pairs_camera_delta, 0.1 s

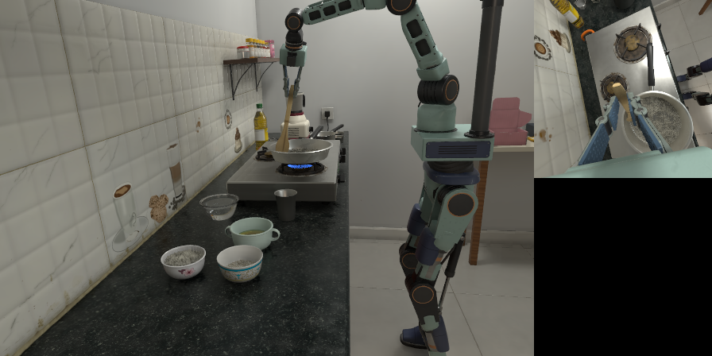R 97 -347 1497, -1 76 65, 97 16 -16, 20. Base. Camera 501, -6 -95 -29

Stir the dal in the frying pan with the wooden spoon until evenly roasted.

position x=+22 y=-14 z=+12 rotation rx=+3.9 ry=+3.9 rz=-3.2 grip=-20 | base forward=+0 left=+0 turn_left=+0.0
